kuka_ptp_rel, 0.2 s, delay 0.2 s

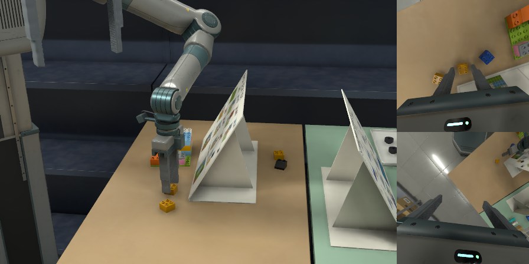R joints 110 5 -97 56 -70 97 -129, 713 -5 1376, 0 0 -100, 0 100 0, 128. L joints 28 61 -70 116 48 -71 94, 383 351 849, 0 0 -100, -59 81 0, 52. Torso joints 923. Base. Camera 1545 -321 1604, -76 51 -40, 56 83 -2

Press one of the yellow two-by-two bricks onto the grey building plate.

L: PTP_REL {A1 -0.13, A2 0.02, A3 -0.01, A4 -0.05, A5 -0.10, A6 0.13, A7 0.00}
